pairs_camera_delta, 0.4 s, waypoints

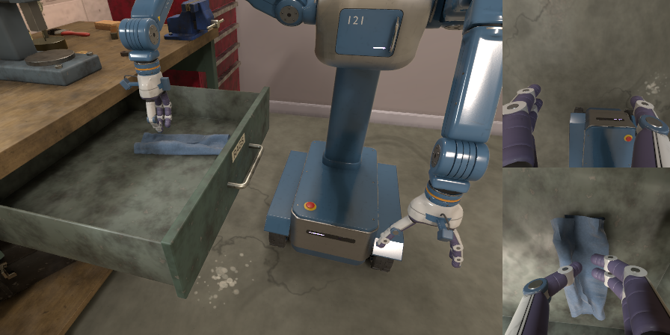R -250 -118 837, 4 82 58, 9 -58 81, 12, tips 0 -15 144, 12 15 146, -12 15 146. L 366 180 661, 1 83 55, -95 -16 25, 126, tips 0 75 145, 12 -74 147, -12 -74 147. Camera 1085, -3 -81 -59

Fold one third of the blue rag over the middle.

R: position x=-15 y=+26 z=+33 rotation rx=-0.3 ry=-0.2 rz=+0.7 grip=+1 thumb thumb_x=+0 thumb_y=-1 thumb_z=+1 index index_x=+0 index_y=+0 index_z=+1 middle middle_x=+0 middle_y=+0 middle_z=+1 | L: position x=+0 y=+0 z=+0 rotation rx=+0.0 ry=+0.0 rz=-0.1
